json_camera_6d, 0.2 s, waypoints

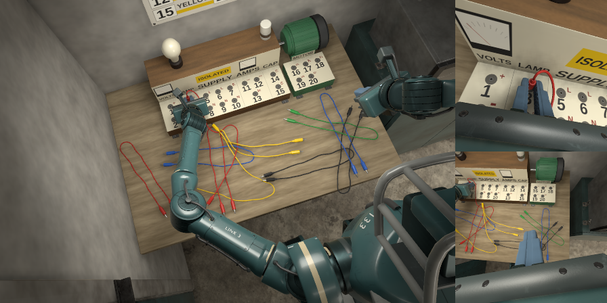R 316 -138 864, -17 -17 97, 83 -55 5, 0. L -136 -179 1268, -16 -47 87, 95 -30 2, 11. Base. Camera 2051, -8 -33 -94
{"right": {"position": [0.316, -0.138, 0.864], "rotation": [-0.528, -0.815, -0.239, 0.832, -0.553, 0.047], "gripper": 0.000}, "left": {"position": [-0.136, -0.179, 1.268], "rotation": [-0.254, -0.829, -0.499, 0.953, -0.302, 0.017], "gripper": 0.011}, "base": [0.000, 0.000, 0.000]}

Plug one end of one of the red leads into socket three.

{"right": {"position": [0.317, -0.138, 0.864], "rotation": [-0.528, -0.815, -0.240, 0.832, -0.553, 0.047], "gripper": 0.000}, "left": {"position": [-0.136, -0.180, 1.266], "rotation": [-0.254, -0.829, -0.499, 0.953, -0.302, 0.017], "gripper": 0.021}, "base": [0.000, 0.000, 0.000]}
